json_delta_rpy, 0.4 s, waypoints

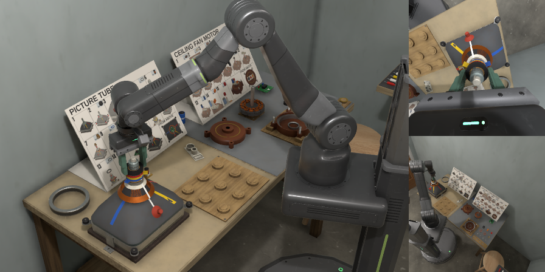R 590 206 225, 0 0 -100, 67 74 -1, 50. Base. Camera 152 1361 1198, 16 -80 -58, -98 -20 0

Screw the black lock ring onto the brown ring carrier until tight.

{"arm": {"position": {"x": 0.0, "y": 0.1, "z": 0.1}, "rotation": {"roll": 0.1, "pitch": -0.4, "yaw": -17.7}, "grip": 0.37}, "base": {"forward": 0.1, "left": 0.0, "turn_left": 0.0}}
